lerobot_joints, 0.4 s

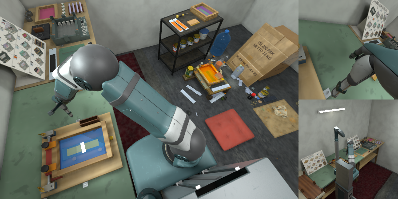R joints -45 43 99 1 18, 482 464 81, -11 15 -98, 85 52 -2, 69, tips 15 -12 123, 15 101 125, 6 43 74. Torso joints 695. Base. Camera 2 150 766, 47 -18 -87, -35 -94 0
{"j1.pos": -45.5, "j2.pos": 42.6, "j3.pos": 98.9, "j4.pos": 1.3, "j5.pos": 18.0, "grip.pos": 72, "thumb_x.pos": 15.0, "thumb_y.pos": -12.2, "thumb_z.pos": 123.0, "index_x.pos": 15.1, "index_y.pos": 101.3, "index_z.pos": 125.1, "middle_x.pos": 6.4, "middle_y.pos": 43.1, "middle_z.pos": 74.2, "t1.pos": 694.8, "forward.pos": 0.0, "left.pos": 0.0, "turn_left.pos": 0.0}

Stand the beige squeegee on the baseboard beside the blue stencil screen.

{"j1.pos": -37.0, "j2.pos": 48.8, "j3.pos": 91.1, "j4.pos": 0.9, "j5.pos": 24.0, "grip.pos": 73, "thumb_x.pos": 14.8, "thumb_y.pos": -12.2, "thumb_z.pos": 123.0, "index_x.pos": 15.0, "index_y.pos": 105.5, "index_z.pos": 123.3, "middle_x.pos": 6.4, "middle_y.pos": 43.1, "middle_z.pos": 74.1, "t1.pos": 694.8, "forward.pos": 0.1, "left.pos": 0.0, "turn_left.pos": 0.0}
